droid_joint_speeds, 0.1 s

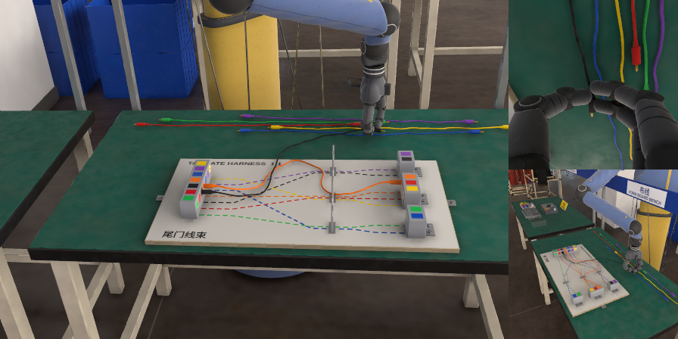R joints 64 31 -99 100 -71 -26 38, 621 -102 26, 0 0 -100, -48 88 0, 0, tips 0 -14 158, 15 4 160, -15 12 160. Torso joints 940. Base. Camera 1666 -1317 882, -68 51 -52, 62 78 -6

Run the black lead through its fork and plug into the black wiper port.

[0.04, 0.02, 0.02, 0.04, -0.05, 0.03, 0.03, 1.00, 0.000, 0.035, -0.014, 0.000, -0.013, -0.008, 0.000, -0.023, -0.005, 0.001, 0.000, 0.000, 0.00]
